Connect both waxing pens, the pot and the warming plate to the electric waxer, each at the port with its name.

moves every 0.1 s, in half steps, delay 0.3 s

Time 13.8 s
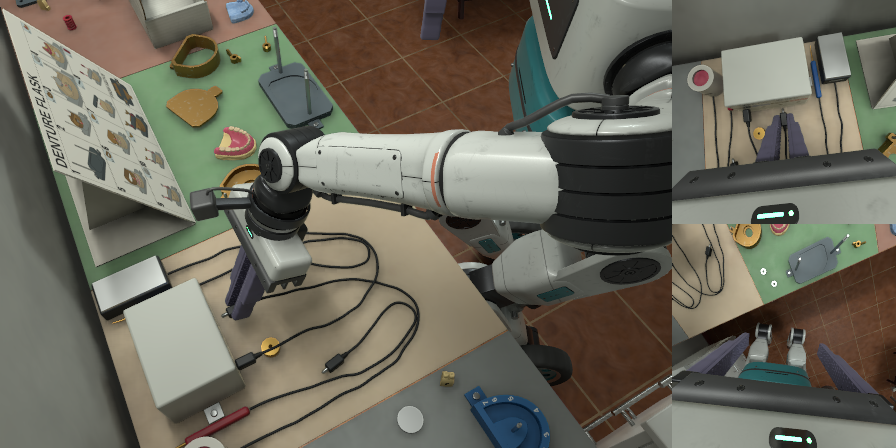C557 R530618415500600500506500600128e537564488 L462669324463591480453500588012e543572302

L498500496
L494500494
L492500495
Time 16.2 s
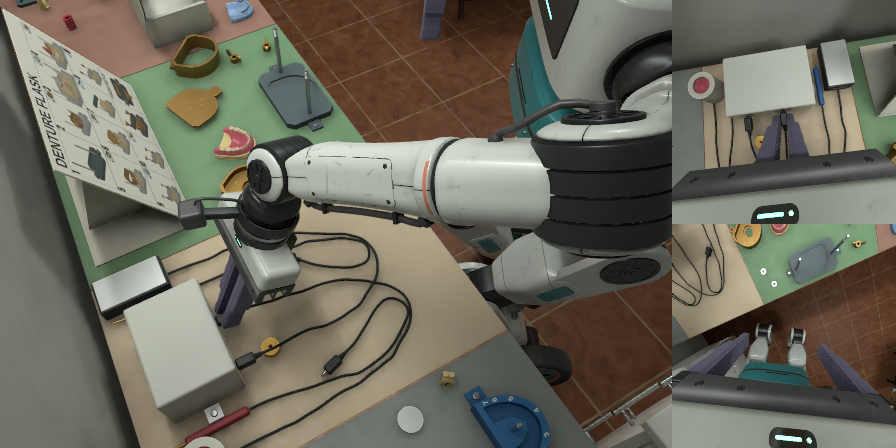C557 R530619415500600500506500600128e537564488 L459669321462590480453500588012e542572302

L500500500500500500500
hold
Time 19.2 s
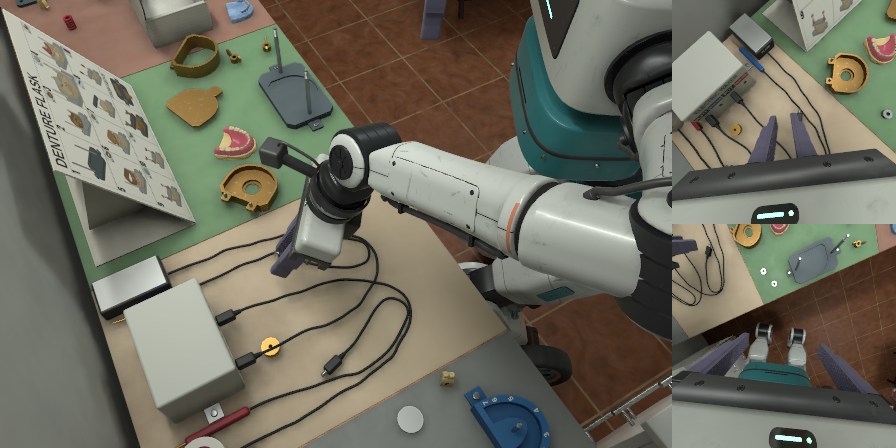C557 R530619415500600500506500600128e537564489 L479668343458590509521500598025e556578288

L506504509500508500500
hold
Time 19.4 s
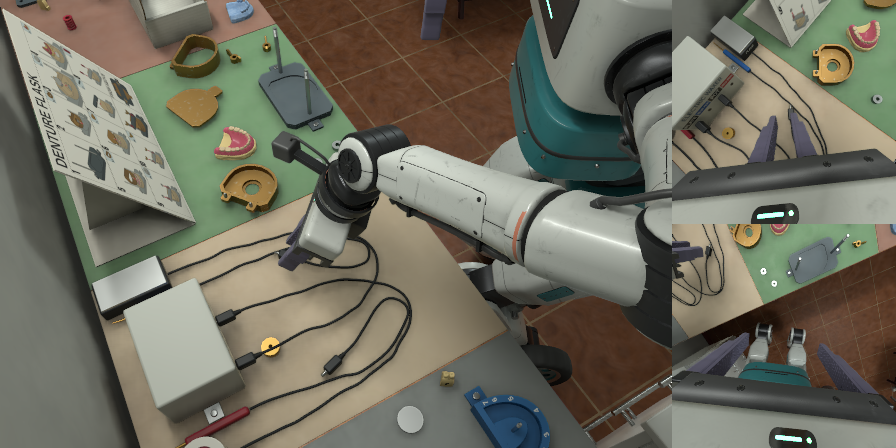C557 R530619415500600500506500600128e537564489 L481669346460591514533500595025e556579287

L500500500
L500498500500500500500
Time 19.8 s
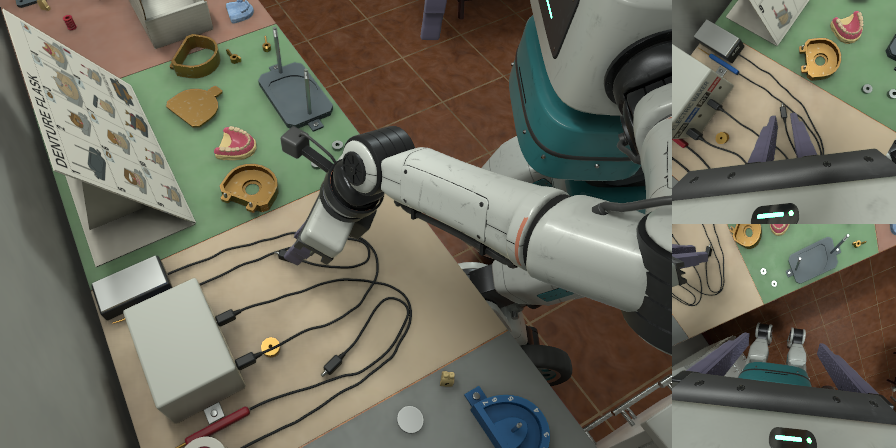C557 R530619415500600500506500600128e537564489 L482669347460591515536500593025e556579287

L485534505
L481538507
L483536508500498500500
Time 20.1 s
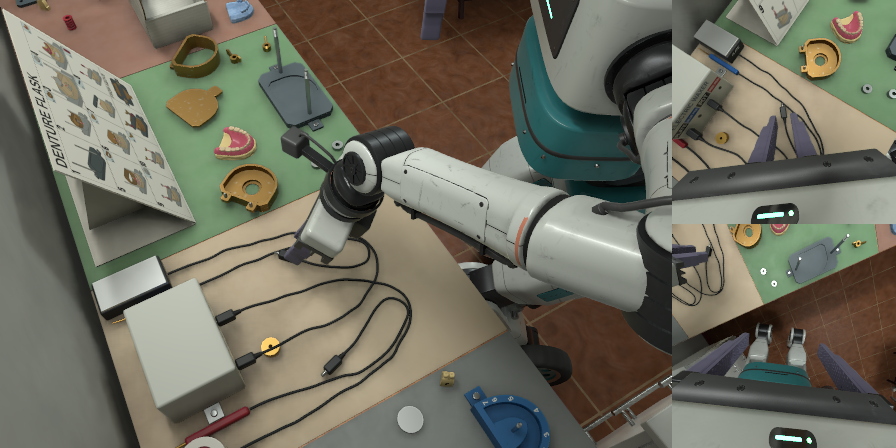C557 R530618415500600500506500600128e537564489 L482671348460591515536500593025e555579288

L490522505
hold
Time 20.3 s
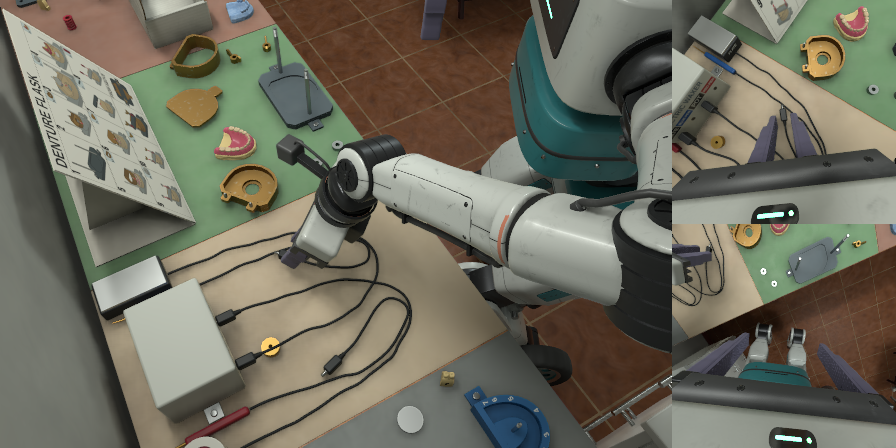C557 R530619415500600500506500600128e537564489 L480675348461591515536500593025e552579290

hold
hold
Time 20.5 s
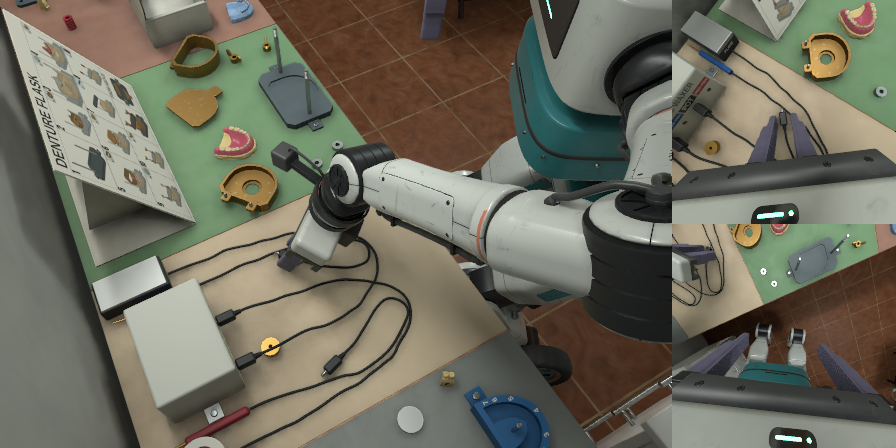C557 R530618415500600500506500600128e537564488 L478678349461591515535500594025e549580291

L498502499500500500475
hold
hold
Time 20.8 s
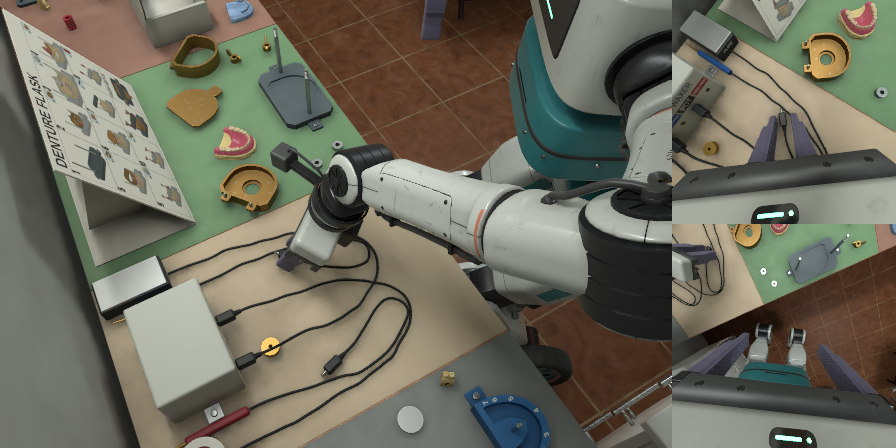C557 R530619415500600500506500600128e537564489 L478678349460591515535500594025e549580291

hold
hold
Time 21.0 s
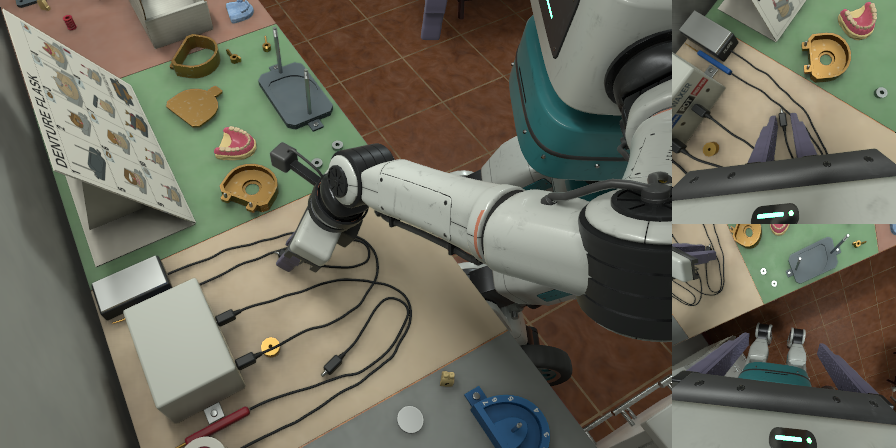C557 R530619415500600500506500600128e537564489 L478678349461591515536500593025e549580291

L501502498
hold
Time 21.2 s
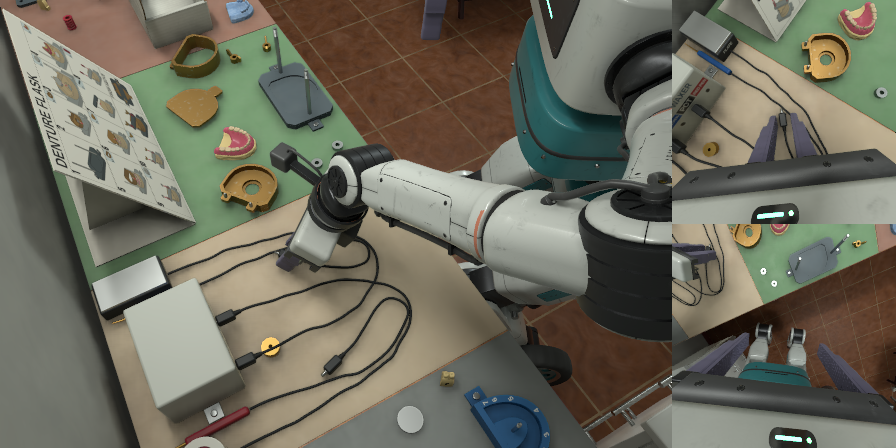C557 R530619415500600500506500600128e537564489 L478678349460591515536500593012e549580291

hold
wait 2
L500490496500498500500
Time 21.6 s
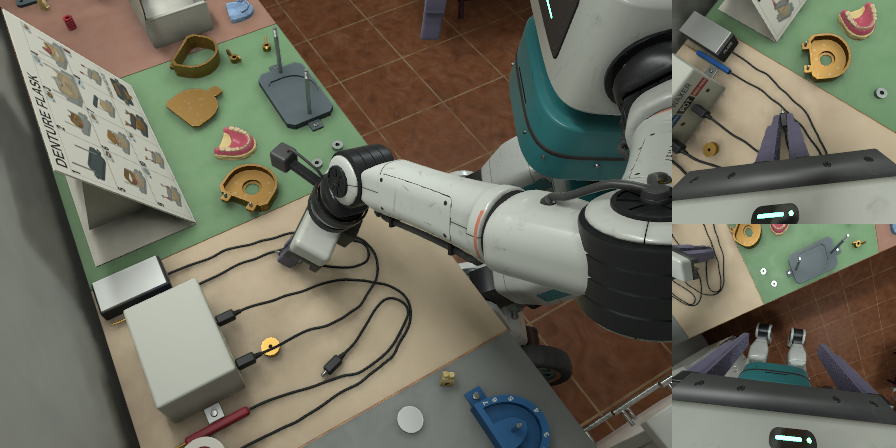C557 R530619415500600500506500600128e537564489 L478678349460591515535500594012e549580291

L498476492500494500500
L495462490500482500500e514488497
L493456484498472499500e511484502
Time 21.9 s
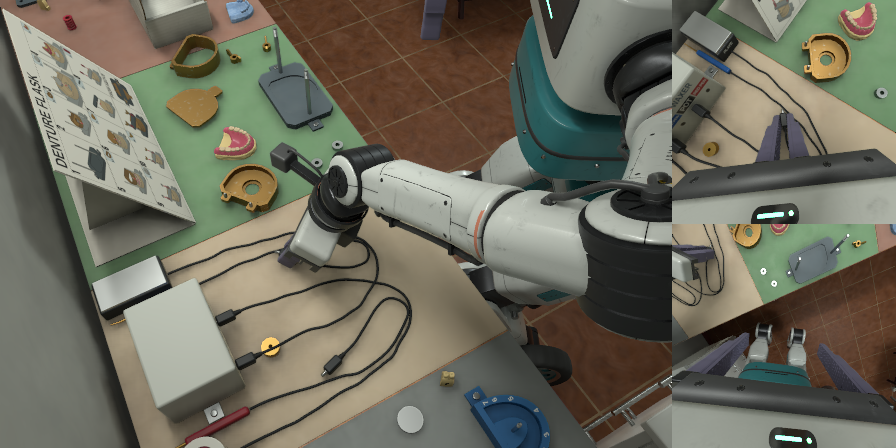C557 R530619415500600500506500600128e537564489 L478677349460591515535500594012e550580291

L492456474498468499500
L489462465500466500500
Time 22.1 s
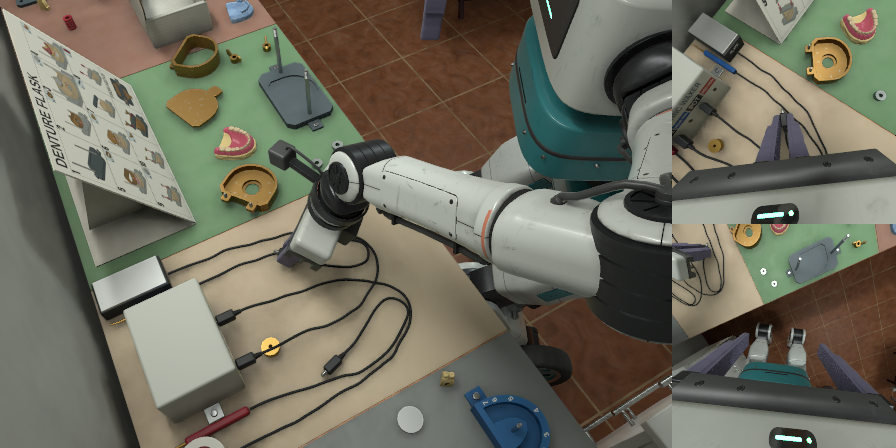C557 R530619415500600500506500600128e537564489 L478673347459591513529500596012e551578290

L487474457500466500500
L487484449499468502500
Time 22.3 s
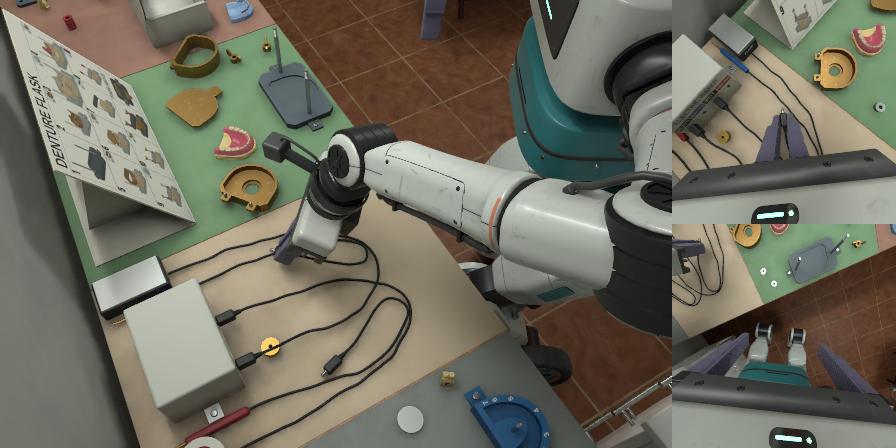C557 R530619415500600500506500600128e538564489 L477667344458591506514500599012e553576291

L486490447499468502500
L486496447500466500500
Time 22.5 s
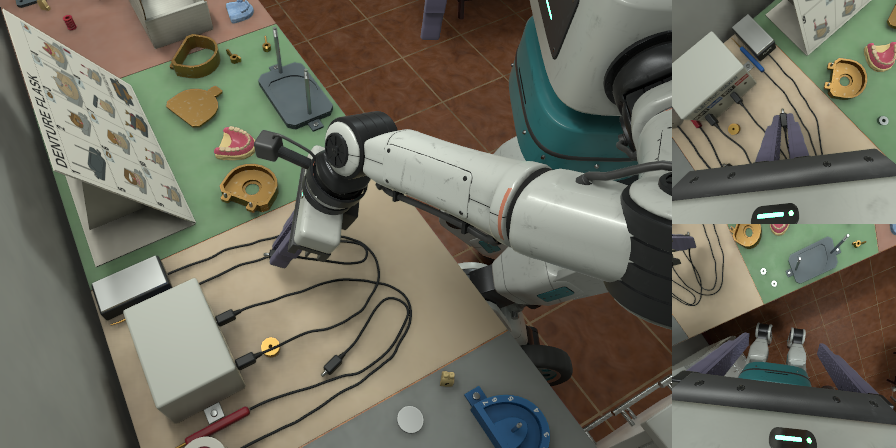C557 R530618415500600500506500600128e538564488 L475665339458591500501500600012e554575291

L486498447500466500500
L488500448500468500500
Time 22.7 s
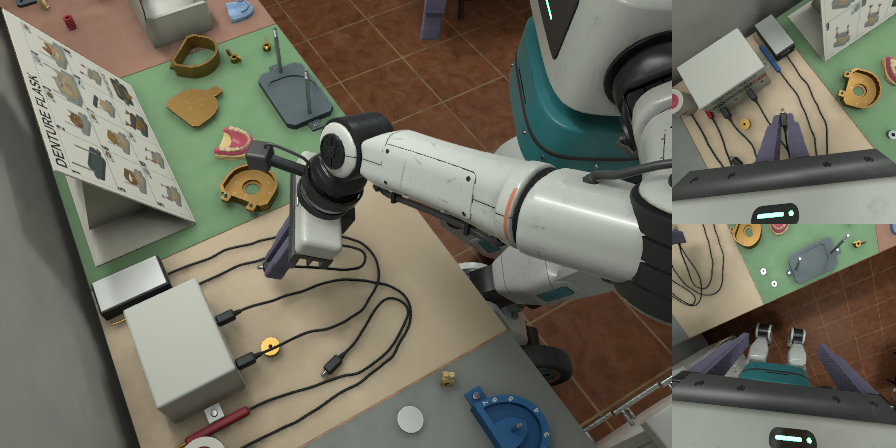C557 R530618415500600500506500600128e538564488 L474664333458591495488500599012e555575290

L486504447497468501500
L484510450497468501500
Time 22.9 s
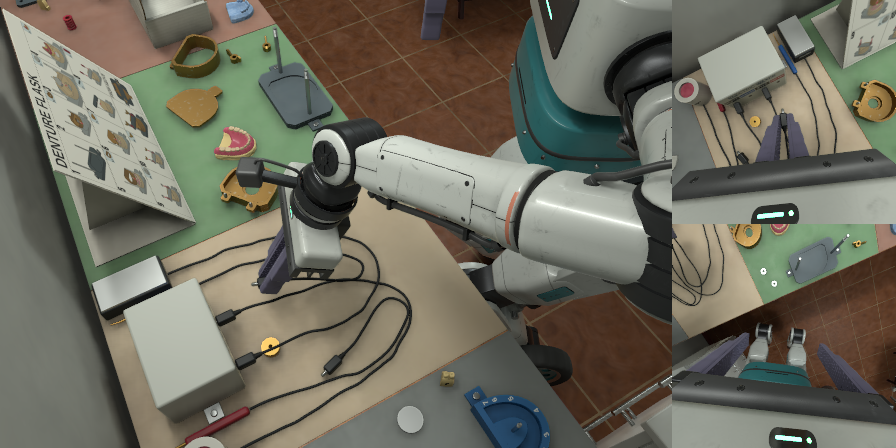C557 R530619415500600500506500600128e538564488 L472664327459591490475500597012e555575291

L483516463500474500500
L483524475500484500500
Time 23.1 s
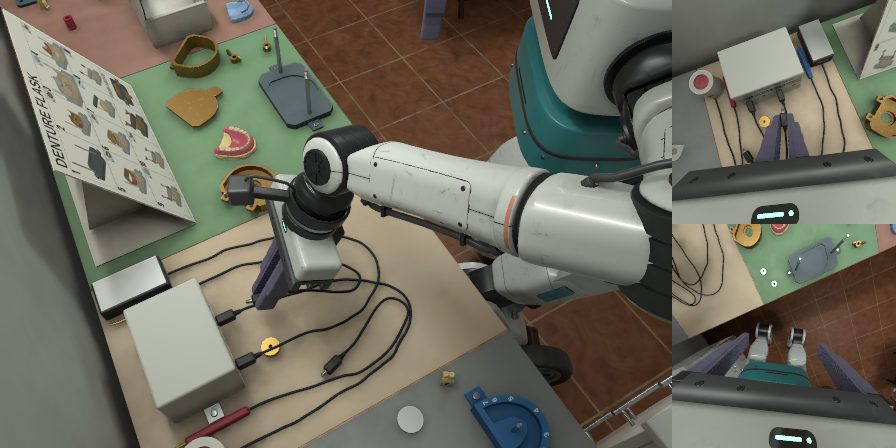C557 R530619415500600500506500600128e538564488 L471664321461591484463500593012e554574291

L485524486500492500500
L490518494
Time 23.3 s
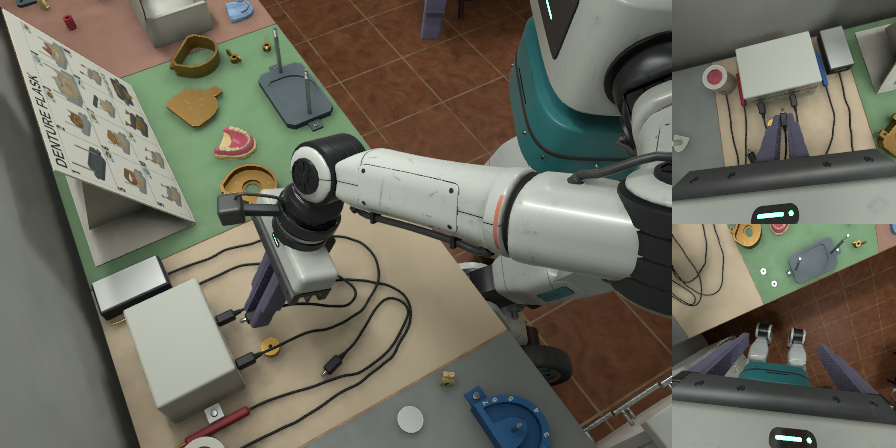C557 R530619415500600500506500600128e538564488 L469666318462591482456500590012e552574293

L495508497
hold
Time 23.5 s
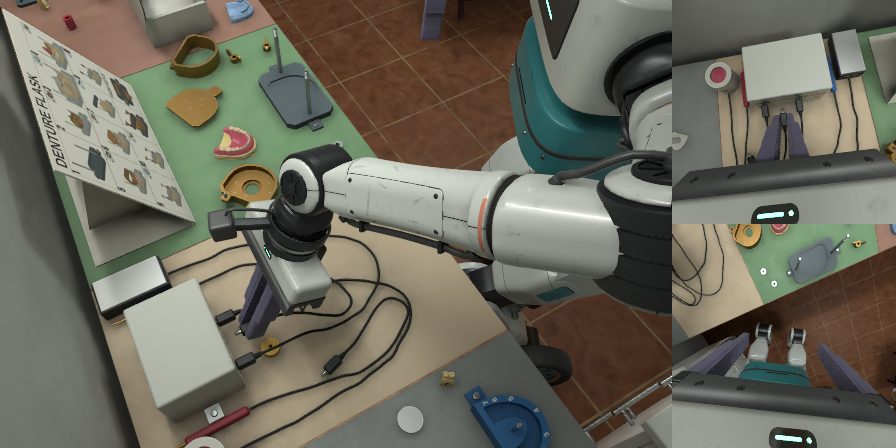C557 R530619415500600500506500600128e538564488 L467669316463591480453500588012e550575294

L500500500
hold
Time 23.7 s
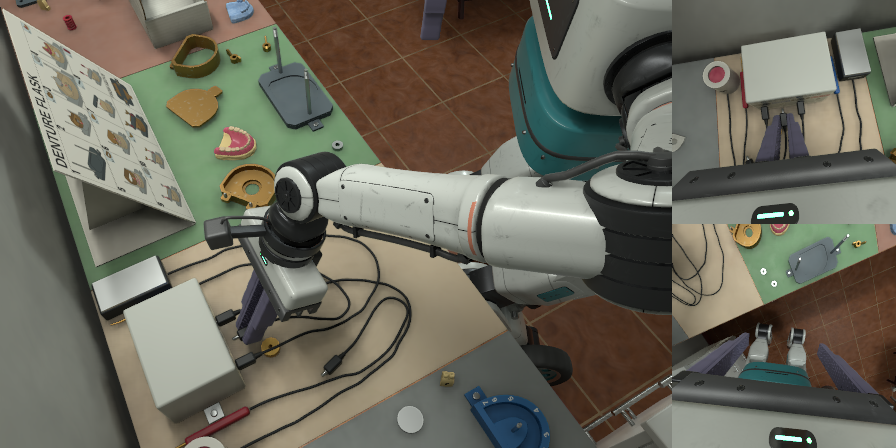C557 R530619415500600500506500600128e538564488 L467670315463591480453500588012e549576294

hold
L497500498
L492500497
L490500496
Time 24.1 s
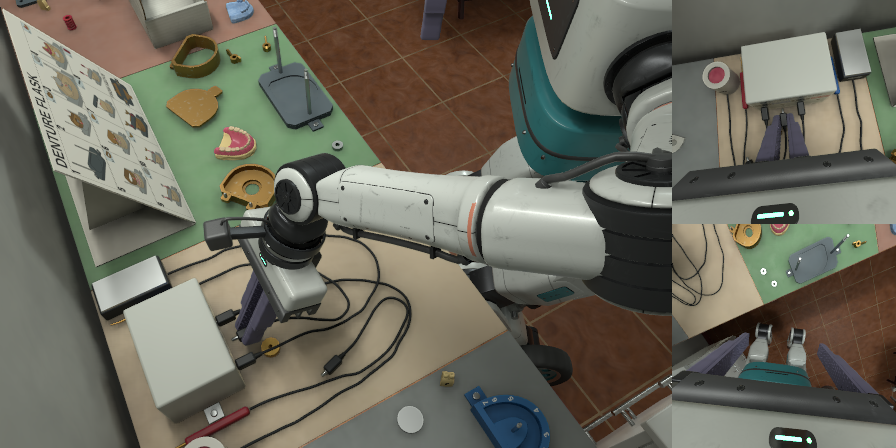C557 R530619415500600500506500600128e538564488 L467670315463591480453500588012e549576294

L492500495
L490498494499500502500
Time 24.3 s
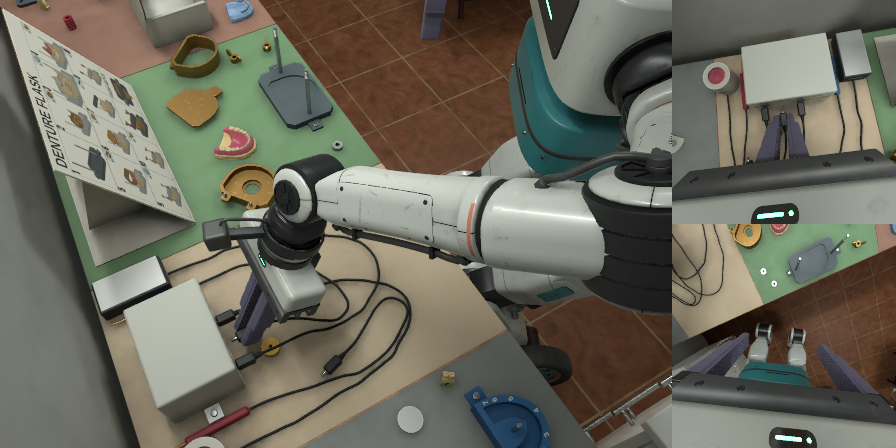C557 R530619415500600500506500600128e538564488 L466670315463591480453500588012e549576294

L487498494498500503500
L484498492
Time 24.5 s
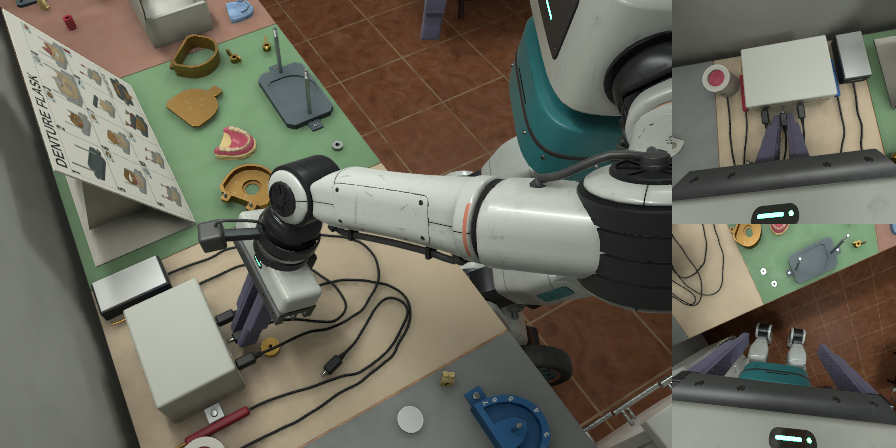C557 R530619415500600500506500600128e538564488 L465670315463591480453500588012e548576294

L480496490499500506500
L479494489
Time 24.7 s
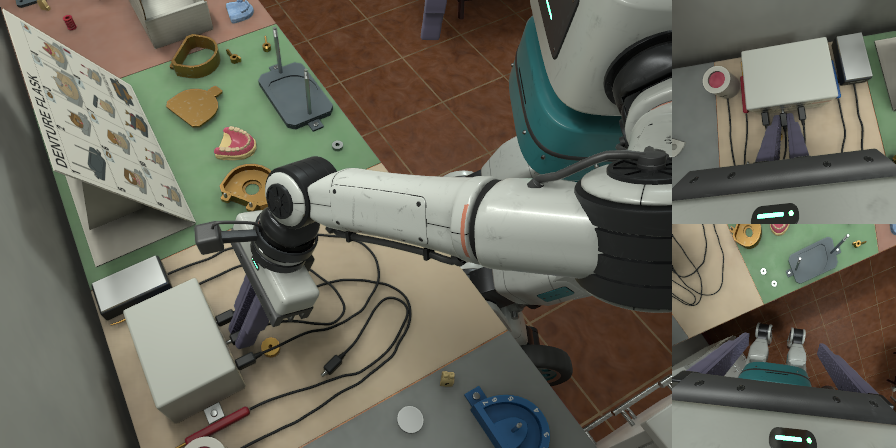C557 R530618415500600500506500600128e538564488 L464670314463591480453500588012e548576295

L477494488
L477494488496500507500
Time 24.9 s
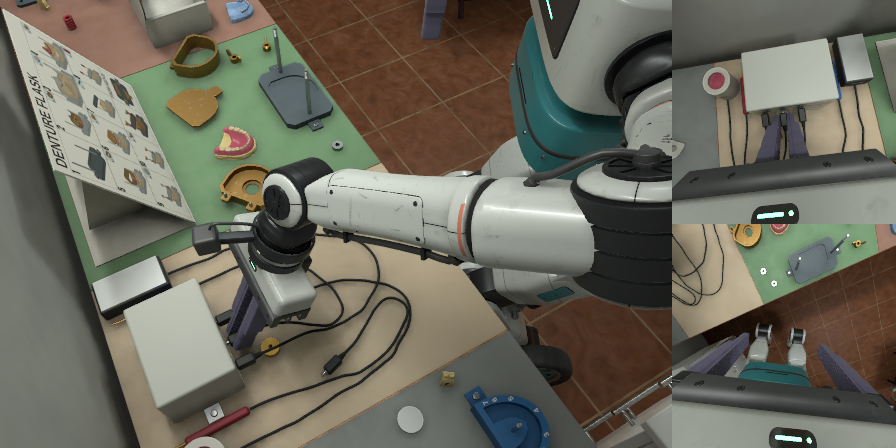C557 R530618415500600500506500600128e538564488 L463670314462590480453500588012e548576295

L475494487
hold
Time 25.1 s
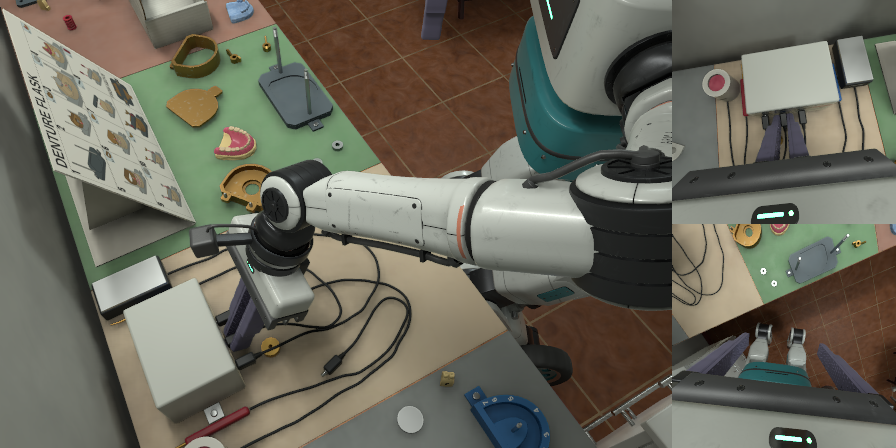C557 R531618415500600500506500600128e538564489 L463670314463591480453500588012e547576295

hold
L485496493499500506500e503504495
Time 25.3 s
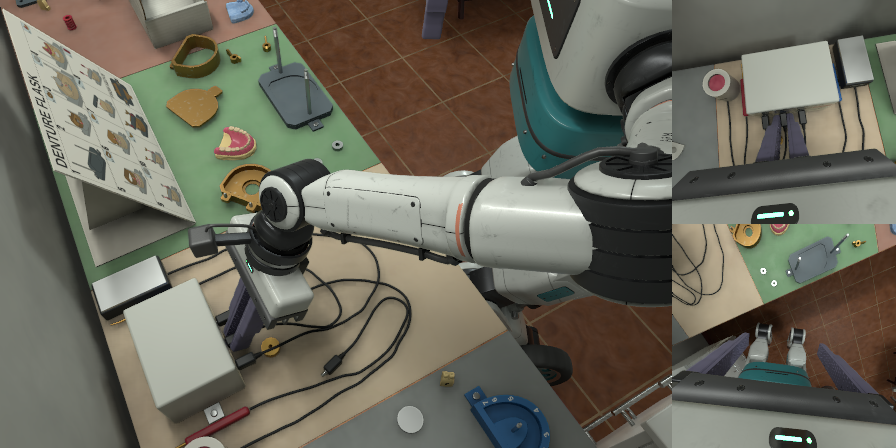C557 R531618415500600500506500600128e538564489 L463670314463591480453500588012e547576295

L495498497500500504500e505506492
L502498501499500502500
L506500501500500500500
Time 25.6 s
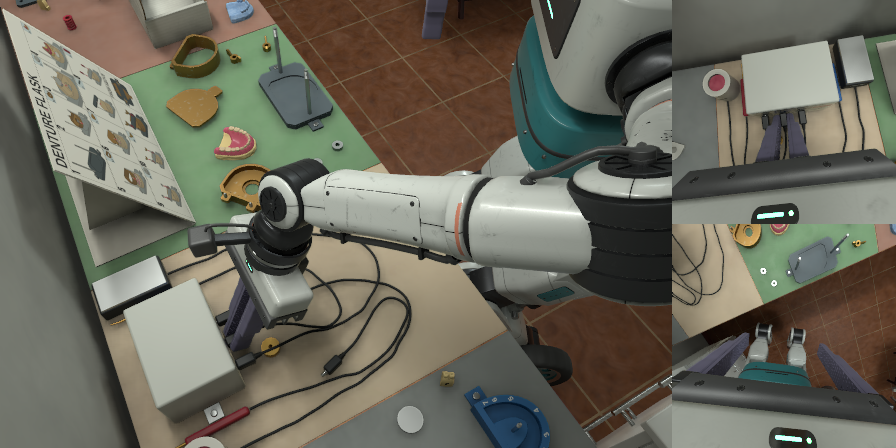C557 R530618415500600500506500600128e538564488 L463670314463591480453500588012e547577295

hold
hold
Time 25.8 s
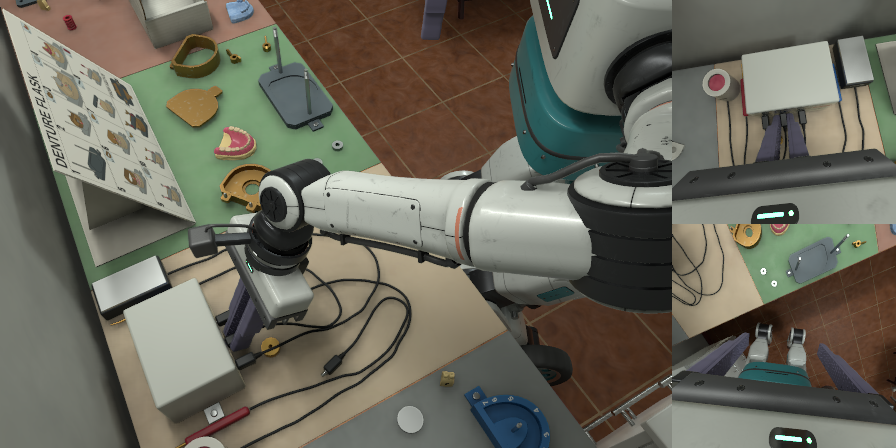C557 R530618415500600500506500600128e537564488 L463670314463591480453500588012e547577294

L500498500500500500500
hold
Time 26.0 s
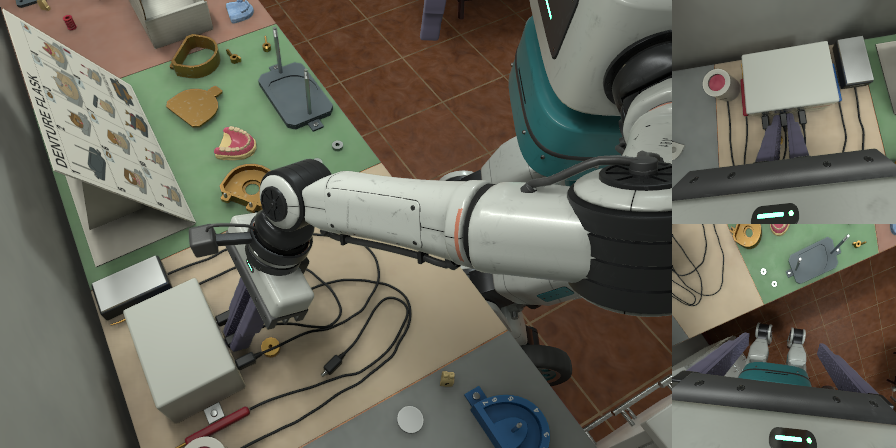C557 R530619415500600500506500600128e537564488 L463670314462590480453500588012e548577294

hold
hold
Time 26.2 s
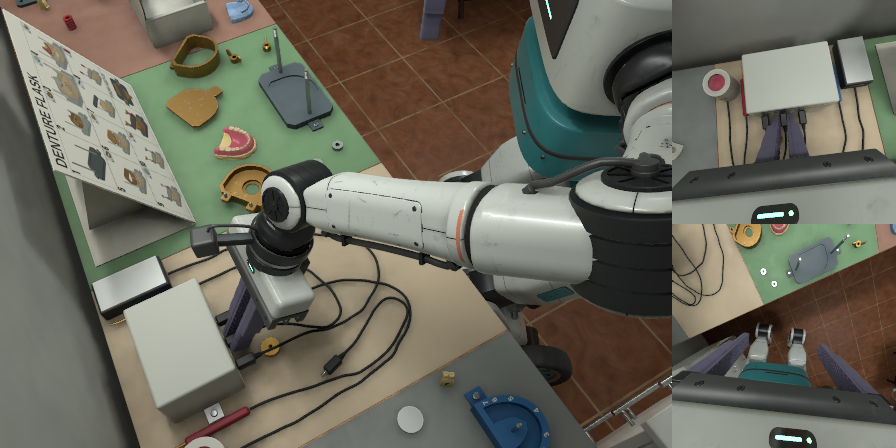C557 R530619415500600500506500600128e537564489 L463670314462590480453500588012e548577294

L500500500
hold
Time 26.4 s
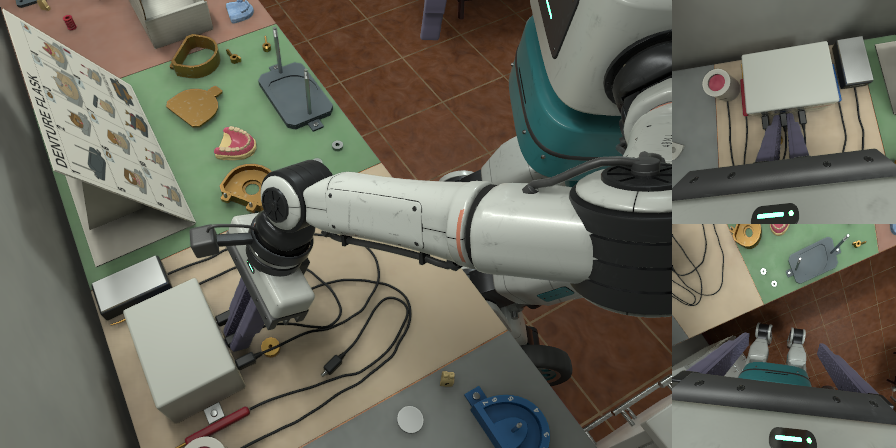C557 R530619415500600500506500600128e537564489 L463670314462590480453500588012e548577294

hold
hold
L500500500500500500513
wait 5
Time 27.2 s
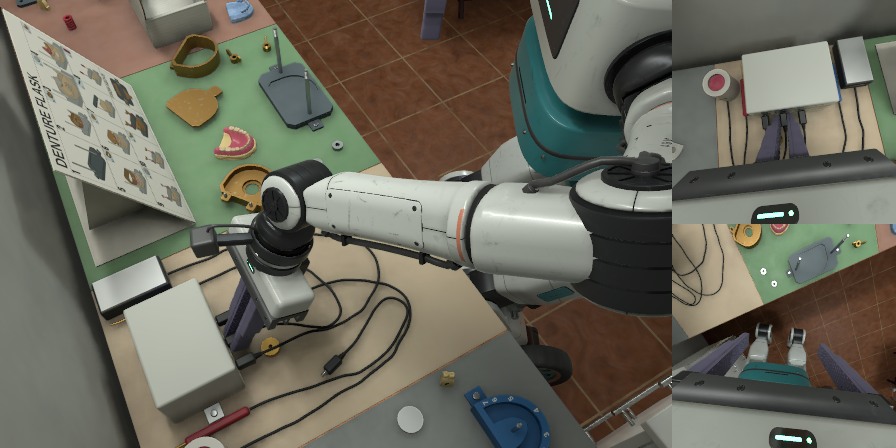C557 R530619415500600500506500600128e537564489 L463670314462590480453500588025e548577294

hold
hold
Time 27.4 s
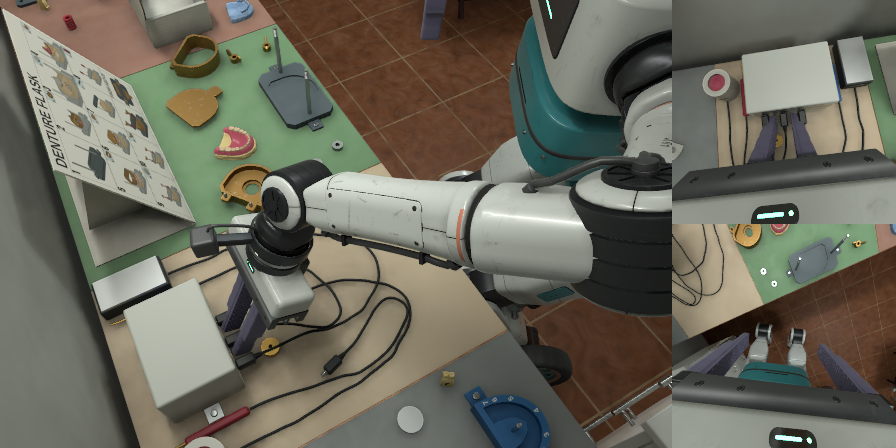C557 R530619415500600500506500600128e537564489 L463670314462590480453500588025e548577294

L510478504
L521460504
L549470500501490498500
L578494492501480498500
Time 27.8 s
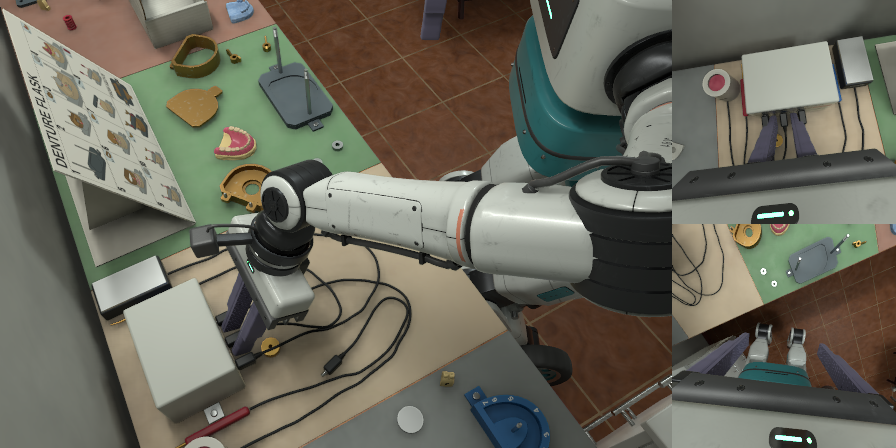C557 R530619415500600500506500600128e537564489 L464667314462590480453500588025e549576294

L590508488500476500500
L593516487498474499500
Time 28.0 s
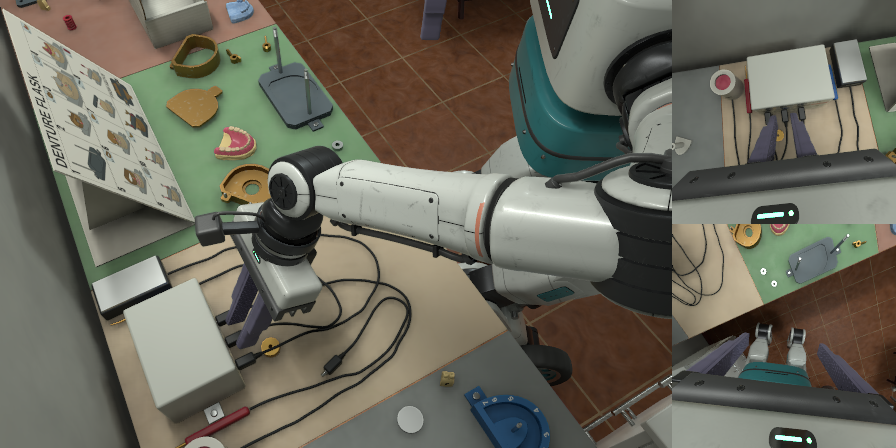C557 R530619415500600500506500600128e537564489 L469665314463591479450500587025e553575292

L587518488498476499500e540516473
L576516488500478500500e538524472
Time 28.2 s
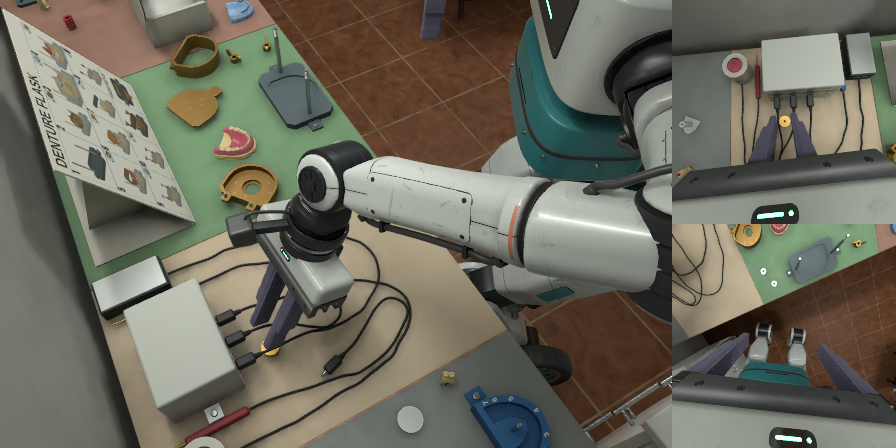C557 R530619415500600500506500600128e537564489 L479665313465591476443499582025e558575288

L560512490501482498500e529520480
L542510493499486497500
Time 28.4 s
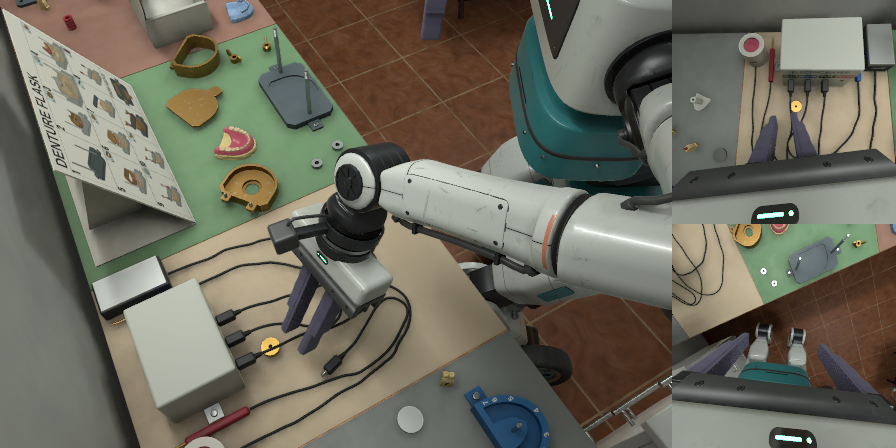C557 R530619415500600500506500600128e537564489 L489667312467590473436500577025e563577285

L521506497
L507502500
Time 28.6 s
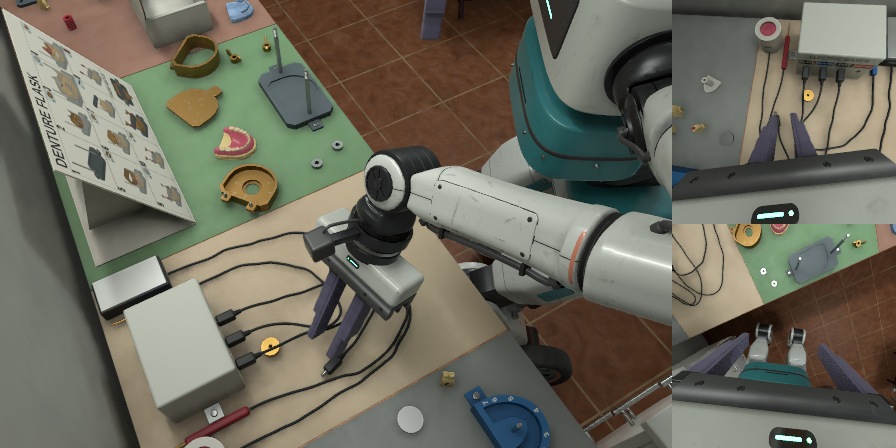C557 R530619415500600500506500600128e537564489 L496669311469591471430499572025e567579283

hold
hold
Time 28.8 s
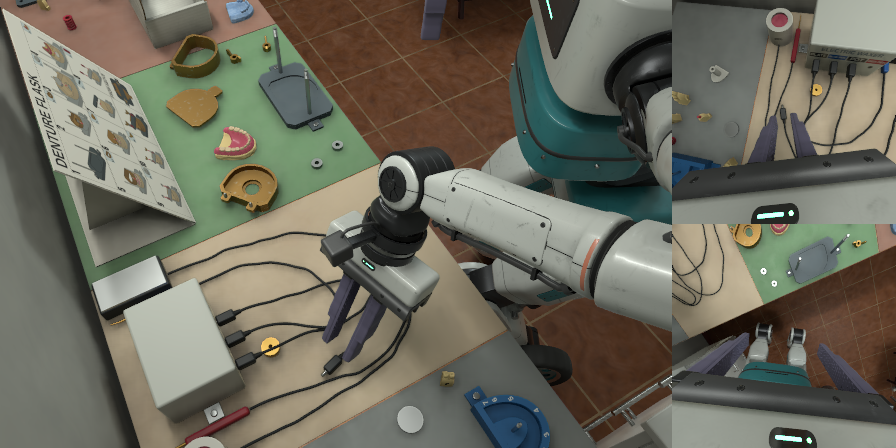C557 R530619415500600500506500600128e537564489 L498669310470591470428500570025e568580282

L494516494
L489534488
L485540486
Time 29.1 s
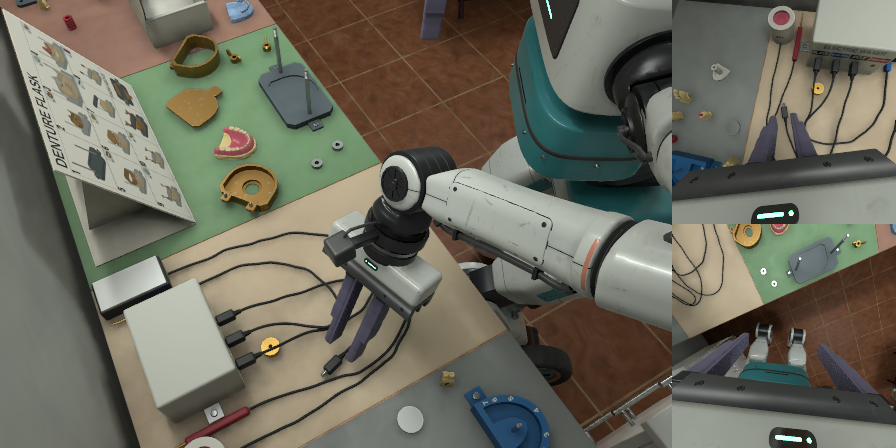C557 R530619415500600500506500600128e537564489 L498669310471591470428500570025e568580282

L486536489
L492520495
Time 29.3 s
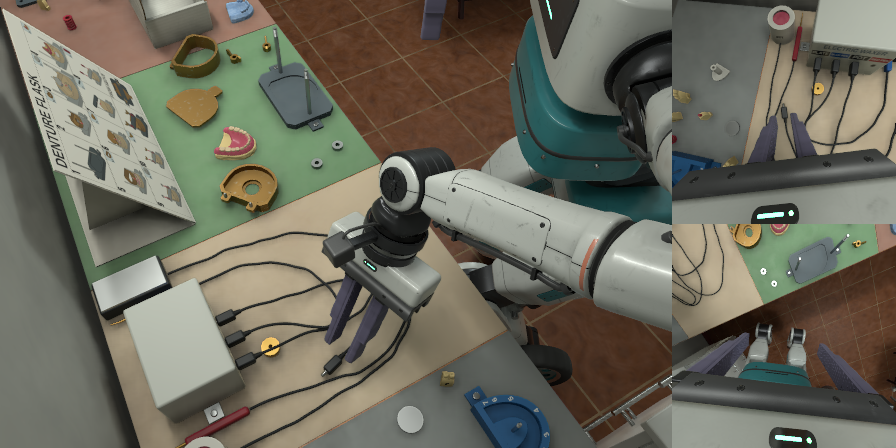C557 R530619415500600500506500600128e537564489 L498672309471591470428500570025e566580282

hold
hold
